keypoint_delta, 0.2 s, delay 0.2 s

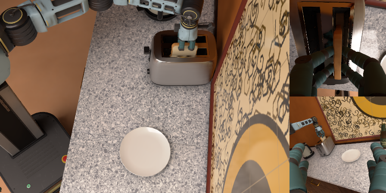R -434 1027 246, 93 7 37, 32 35 -88, 112, tips 19 -66 131, 19 66 131, -19 66 131, -19 -66 131. L 158 1174 754, 0 100 0, 2 0 -100, 7, tips 19 12 131, 19 -11 131, -19 -12 132, -19 12 132. Camera 1408, 1 91 42, 100 -1 0

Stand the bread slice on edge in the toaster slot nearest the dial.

R500500500500500500500500500 L499502500501499492501499507t500505500i500494500m500495500r500505500
